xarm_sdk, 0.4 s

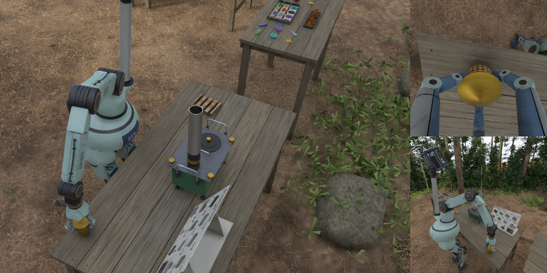R 142 -522 66, -1 0 -100, 34 94 0, 50, tips 0 -31 146, 29 17 146, -29 17 146. Base. Camera 953 -1168 1575, -27 65 -71, 90 42 5
arm.set_servo_cartesian([142.4, -522.2, 66.1, -179.8, -0.5, 160.2])
arm.set_gripper_position(298)
arm.move_thumb(0.0, -31.4, 145.8)
arm.move_index(29.1, 17.4, 146.5)
arm.move_middle(-28.8, 17.4, 146.3)
base.move(0.0, 0.0, 0.0)

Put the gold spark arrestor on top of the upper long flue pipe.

arm.set_servo_cartesian([146.1, -516.1, 100.4, -179.8, -0.4, 162.0])
arm.set_gripper_position(209)
arm.move_thumb(0.0, -0.8, 131.3)
arm.move_index(-8.1, -4.8, 122.9)
arm.move_middle(7.7, -4.9, 123.7)
base.move(-0.2, 0.0, 0.0)
